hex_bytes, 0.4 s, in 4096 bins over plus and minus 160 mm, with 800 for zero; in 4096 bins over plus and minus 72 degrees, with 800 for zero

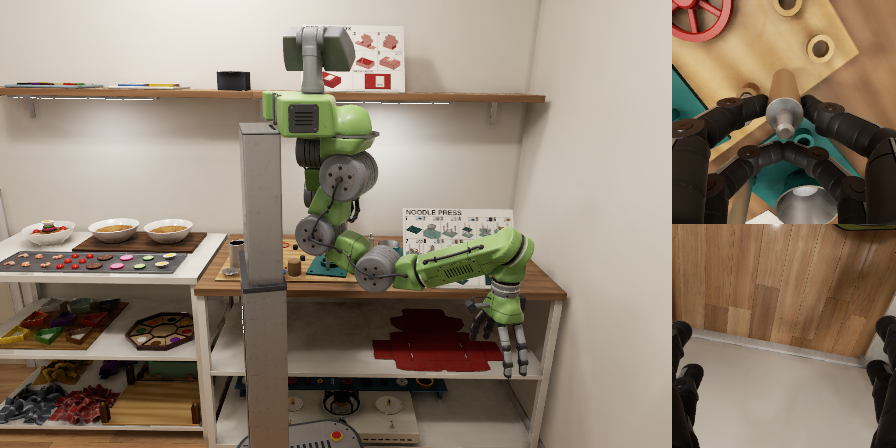R 375 596 929, 0 100 0, -23 0 97, 126, tips 18 -74 147, 18 74 147, -18 74 147, -18 -74 147. L 63 600 1960, 0 100 1, 64 0 77, 17, tips 19 16 146, 18 -17 146, -18 -5 141, -18 5 142. Base. Camera 1522, 0 30 95, 100 -1 0

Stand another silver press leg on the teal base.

8008008008008008000008008008008008008008008008008008008003FF934837800800800FB2800800800800800800800800800800800800800800800
